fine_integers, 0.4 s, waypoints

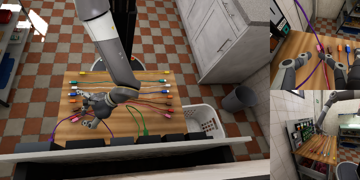R 620 -235 863, 8 -68 -73, -100 -10 -1, 21, tips 0 -23 176, 30 123 159, 0 21 178, -30 123 158. Camera 863 -119 1565, -45 17 -88, 15 98 11
61960,-23489,86331,18801,-17131,7557,2075,0,-2309,17569,3034,12256,15851,0,2096,17818,-3034,12266,15846

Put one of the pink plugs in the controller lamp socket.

61873,-23138,86452,18806,-17138,7572,2313,0,-2418,17597,3034,12447,15647,0,2218,17842,-3034,12457,15642
